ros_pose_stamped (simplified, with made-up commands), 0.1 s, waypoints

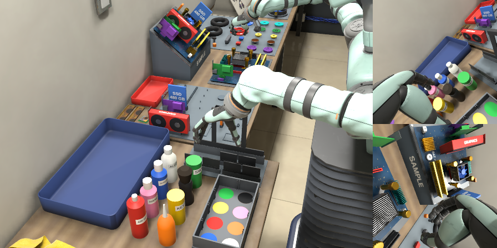R 576 -460 142, 0 -51 -86, 100 -1 1, 26, tips 13 20 104, 20 59 105, 5 59 105. L 424 407 234, -6 0 -100, -100 -1 6, 81, tips 13 10 103, 18 -89 104, 3 -90 105. Base. Camera 216 1151 841, 30 -76 -58, -94 -34 -4
right_pose: {position: {x: 0.5760, y: -0.4600, z: 0.1420}, orientation: {x: 0.685, y: 0.679, z: -0.184, w: 0.189}}
right_gripper: {position: 0.0262}
right_thumb: {thumb_x: 0.0128, thumb_y: 0.0199, thumb_z: 0.1041}
right_index: {index_x: 0.0202, index_y: 0.0587, index_z: 0.1049}
right_middle: {middle_x: 0.0052, middle_y: 0.0588, middle_z: 0.1051}
left_pose: {position: {x: 0.4244, y: 0.4068, z: 0.2338}, orientation: {x: 0.709, y: -0.705, z: -0.021, w: 0.021}}
left_gripper: {position: 0.0806}
left_thumb: {thumb_x: 0.0127, thumb_y: 0.0103, thumb_z: 0.1033}
left_index: {index_x: 0.0178, index_y: -0.0890, index_z: 0.1043}
left_middle: {middle_x: 0.0034, middle_y: -0.0895, middle_z: 0.1052}
base: {forward: 0.0000, left: 0.0000, turn_left: 0.000}

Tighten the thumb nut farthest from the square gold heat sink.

right_pose: {position: {x: 0.5868, y: -0.4603, z: 0.1454}, orientation: {x: 0.631, y: 0.725, z: -0.176, w: 0.212}}
right_gripper: {position: 0.0270}
right_thumb: {thumb_x: 0.0121, thumb_y: 0.0187, thumb_z: 0.1040}
right_index: {index_x: 0.0201, index_y: 0.0589, index_z: 0.1049}
right_middle: {middle_x: 0.0052, middle_y: 0.0587, middle_z: 0.1052}
left_pose: {position: {x: 0.4249, y: 0.4063, z: 0.2338}, orientation: {x: 0.709, y: -0.705, z: -0.017, w: 0.021}}
